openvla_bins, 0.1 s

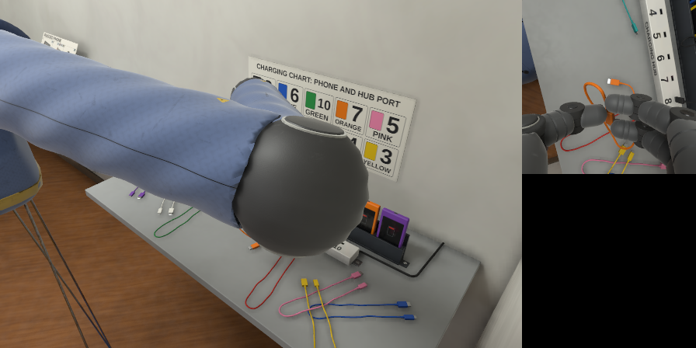R -38 91 998, 1 64 77, 82 -44 36, 0, tips 0 -14 161, 15 5 160, -15 13 160. Base. Camera 1661, 1 -84 -54

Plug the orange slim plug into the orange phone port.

118 136 136 116 116 119 0 128 128 128 128 128 128 128 128 128 128 128 128
